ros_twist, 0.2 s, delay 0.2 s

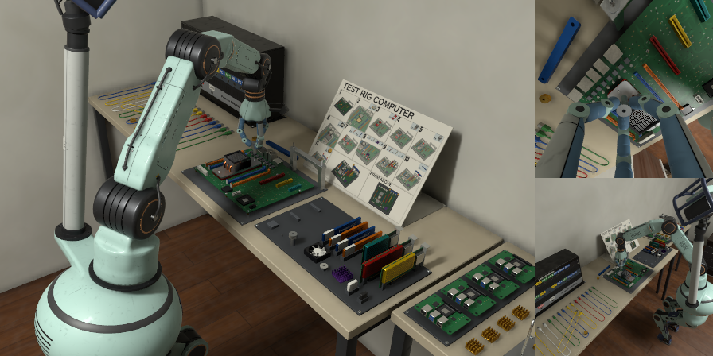R 478 253 93, 0 0 -100, -96 -27 0, 16, tips 0 -16 147, 14 8 146, -15 8 146. Base. Camera -385 -991 891, 50 69 -52, 81 -59 0

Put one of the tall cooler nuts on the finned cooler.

twist: {linear: {x: 0.000, y: 0.001, z: -0.029}, angular: {x: 0.02, y: 0.01, z: 0.01}}
gripper: {position: 0.001}
thumb: {thumb_x: 0.000, thumb_y: 0.000, thumb_z: 0.000}
index: {index_x: 0.000, index_y: 0.000, index_z: 0.000}
middle: {middle_x: 0.000, middle_y: 0.000, middle_z: 0.000}
cmd_vel: {linear: {x: 0.000, y: 0.000}, angular: {z: 0.00}}
